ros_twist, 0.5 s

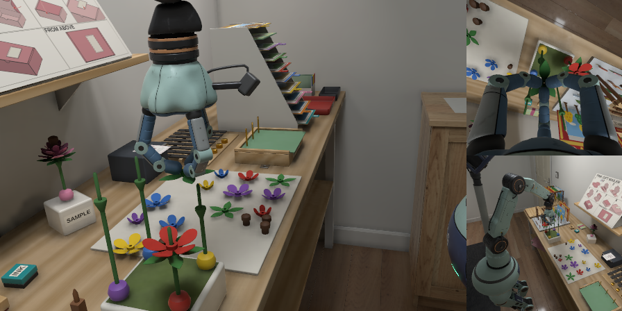R 438 214 1018, 2 0 -100, 13 99 0, 8, tips 0 -13 132, 10 5 132, -11 6 133. Base. Camera 191 677 1236, 34 -87 -36, -94 -33 -7

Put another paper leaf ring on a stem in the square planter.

twist: {linear: {x: -0.009, y: 0.016, z: -0.003}, angular: {x: 0.01, y: 0.01, z: 0.00}}
gripper: {position: 0.000}
thumb: {thumb_x: 0.000, thumb_y: 0.000, thumb_z: 0.000}
index: {index_x: 0.000, index_y: 0.000, index_z: 0.000}
middle: {middle_x: 0.000, middle_y: 0.000, middle_z: 0.000}
cmd_vel: {linear: {x: 0.000, y: 0.000}, angular: {z: 0.000}}
